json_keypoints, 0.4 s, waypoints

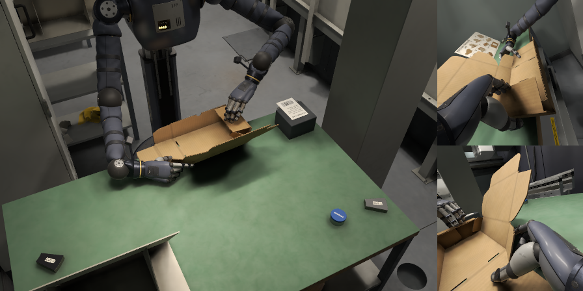R 588 -168 24, -31 82 -48, 83 48 28, 64, tips 22 -6 124, 15 102 125, 6 43 74, -9 40 66, -21 39 59. L 494 105 84, 10 -17 -98, -38 91 -19, 71, tips 15 -10 126, 21 -96 127, 4 -96 125, -12 -98 122, -28 -97 106. Base. Camera 1567 -478 1150, -63 30 -71, 43 90 0
{"right": {"points": [624.9, -266.0, 81.4, 552.5, -187.7, 12.1, 622.7, -147.4, 35.4], "thumb": [22.0, -6.4, 124.2], "index": [15.0, 102.2, 124.9], "middle": [6.4, 43.4, 74.2], "ring": [-9.5, 39.9, 65.5], "little": [-21.1, 38.9, 59.4]}, "left": {"points": [481.5, 125.0, 201.8, 476.9, 146.4, 75.4, 511.3, 64.0, 92.9], "thumb": [15.4, -10.0, 126.0], "index": [20.9, -96.3, 127.0], "middle": [3.7, -95.7, 125.1], "ring": [-12.2, -98.4, 121.9], "little": [-27.6, -96.9, 106.1]}, "base": [0.0, 0.0, 0.000]}

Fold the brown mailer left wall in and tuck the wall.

{"right": {"points": [624.6, -263.9, 74.7, 554.8, -184.6, 4.9, 622.0, -145.9, 28.8], "thumb": [7.9, -2.9, 123.5], "index": [14.9, 102.2, 125.1], "middle": [6.4, 43.4, 74.3], "little": [-20.9, 39.0, 59.5]}, "left": {"points": [480.6, 142.7, 185.0, 499.8, 120.3, 67.3, 508.4, 87.1, 80.8], "thumb": [17.2, -41.4, 118.9], "index": [20.3, -73.3, 125.8], "middle": [3.8, -74.0, 124.1], "ring": [-12.2, -86.5, 121.9], "little": [-27.9, -90.0, 108.9]}, "base": [0.0, 0.0, 0.001]}
